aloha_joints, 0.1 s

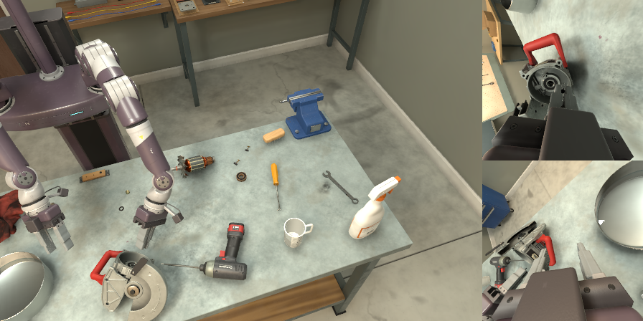R joints -19 50 6 90 70 -6 -27, 621 -15 1073, 58 10 -81, -31 -89 -34, 56. L joints 15 64 19 60 -104 -41 -42, 646 204 995, 48 -52 -71, -39 60 -70, 8. Torso joints 874. Base. Camera 1205 389 2007, -60 16 -78, 30 95 -3
[0.267, 1.118, 0.335, 1.047, -1.822, -0.710, -0.735, 0.08, -0.335, 0.875, 0.100, 1.571, 1.216, -0.099, -0.472, 0.60, 0.874, 0.000, 0.000, 0.000]

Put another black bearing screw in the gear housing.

[0.261, 1.228, 0.290, 0.933, -1.814, -0.733, -0.741, 0.05, -0.335, 0.873, 0.102, 1.572, 1.214, -0.099, -0.471, 0.60, 0.874, 0.000, 0.000, 0.000]
